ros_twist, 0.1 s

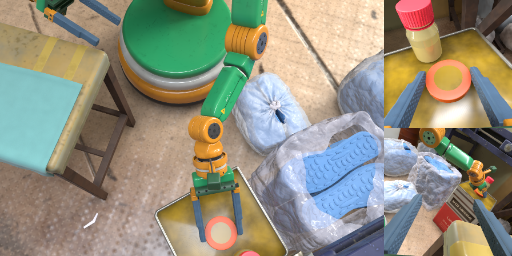R 255 -65 491, 18 95 -25, 91 -7 40, 80. L 561 306 358, 73 42 -54, 50 -87 0, 68. Camera 613 256 1137, -31 -10 -95, -33 94 0

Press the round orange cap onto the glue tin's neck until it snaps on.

right_twist: {linear: {x: -0.005, y: -0.002, z: 0.003}, angular: {x: 0.00, y: 0.00, z: 0.00}}
right_gripper: {position: 0.080}
left_twist: {linear: {x: -0.002, y: -0.002, z: 0.006}, angular: {x: 0.00, y: 0.00, z: 0.00}}
left_gripper: {position: 0.080}
